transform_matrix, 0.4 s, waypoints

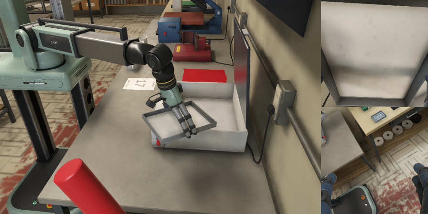R 578 -7 414, 16 61 -77, 88 -45 -17, 126, tips 0 -75 146, 12 74 147, -12 74 147. L 331 770 186, -13 21 -97, -84 -54 0, 126, tips 0 87 138, 12 -88 137, -12 -87 138. Camera 1054 824 692, -84 -13 -53, -13 99 -3
right matrix: 0.448 0.879 0.162 0.578 0.652 -0.446 0.613 -0.007 0.611 -0.169 -0.773 0.414; gripper: 0.126; thumb: 0.000 -0.075 0.146; index: 0.012 0.074 0.147; middle: -0.012 0.074 0.147
left matrix: 0.521 -0.843 -0.134 0.331 -0.815 -0.538 0.214 0.770 -0.252 -0.002 -0.968 0.186; gripper: 0.126; thumb: 0.000 0.087 0.138; index: 0.012 -0.088 0.137; middle: -0.012 -0.087 0.138

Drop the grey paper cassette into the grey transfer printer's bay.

right matrix: 0.448 0.879 0.163 0.578 0.652 -0.445 0.614 -0.007 0.612 -0.169 -0.773 0.414
left matrix: 0.302 -0.950 -0.082 0.220 -0.917 -0.313 0.247 0.812 -0.261 0.001 -0.965 0.187; thumb: 0.000 0.061 0.148; index: 0.012 -0.067 0.146; middle: -0.012 -0.066 0.147
